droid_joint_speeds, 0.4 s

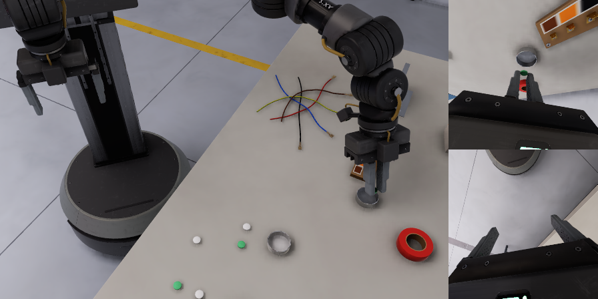R joints 118 1 -107 102 -67 24 -168, 457 -5 185, 0 0 -100, 0 100 0, 110. L joints 87 31 -102 17 -58 16 83, 741 541 59, 42 0 -91, 0 100 0, 14. Torso joints 726. Camera 1111 126 716, -63 18 -75, 28 96 -1

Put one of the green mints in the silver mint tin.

[0.00, 0.00, 0.00, 0.00, 0.00, 0.00, 0.00, 0.00, -0.09, -0.08, -0.32, -0.09, 0.22, 0.28, 0.21, 0.90, 0.000]
